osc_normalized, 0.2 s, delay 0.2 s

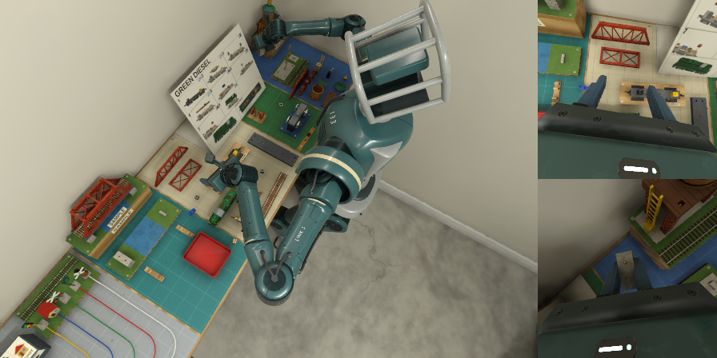R 589 -351 90, 49 -26 -83, -47 -88 -1, 23. L 389 309 148, 64 -8 -76, -14 -99 -1, 70. Base. Camera 90 640 1057, 12 -41 -90, -86 -49 11

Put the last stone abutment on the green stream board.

[-0.164, 0.027, 0.170, -0.001, -0.006, 0.004, 0.72, 0.000, 0.000, 0.000, 0.000, 0.000, 0.000, -0.28, 0.000, 0.000, 0.000]
